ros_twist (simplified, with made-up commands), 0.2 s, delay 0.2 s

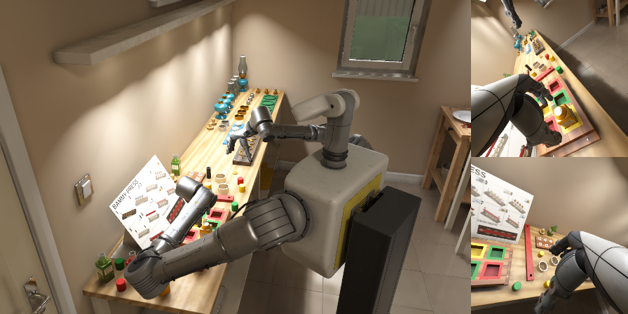R 626 -254 1148, 0 0 -100, 100 0 0, 104, tips 9 -10 133, 25 112 135, 7 113 135, -11 113 131. L 558 32 1005, 0 0 -100, -54 84 0, 65, tips 12 -10 134, 26 -91 136, 7 -91 136, -11 -43 70. Base. Camera -332 807 1915, 60 -65 -48, -74 -68 0

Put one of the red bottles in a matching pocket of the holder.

right_twist: {linear: {x: -0.002, y: 0.005, z: 0.002}, angular: {x: 0.00, y: 0.00, z: 0.00}}
right_gripper: {position: 0.104}
right_thumb: {thumb_x: 0.000, thumb_y: 0.000, thumb_z: 0.000}
right_index: {index_x: 0.000, index_y: 0.000, index_z: 0.000}
right_middle: {middle_x: 0.000, middle_y: 0.000, middle_z: 0.000}
right_ring: {ring_x: 0.000, ring_y: 0.000, ring_z: 0.000}
left_twist: {linear: {x: -0.107, y: 0.166, z: -0.086}, angular: {x: -0.03, y: 0.01, z: 0.30}}
left_gripper: {position: 0.065}
left_thumb: {thumb_x: 0.000, thumb_y: 0.000, thumb_z: 0.000}
left_index: {index_x: 0.000, index_y: 0.000, index_z: 0.000}
left_middle: {middle_x: 0.000, middle_y: 0.000, middle_z: 0.000}
left_ring: {ring_x: 0.000, ring_y: 0.000, ring_z: 0.000}
cmd_vel: {linear: {x: 0.000, y: 0.000}, angular: {z: 0.00}}
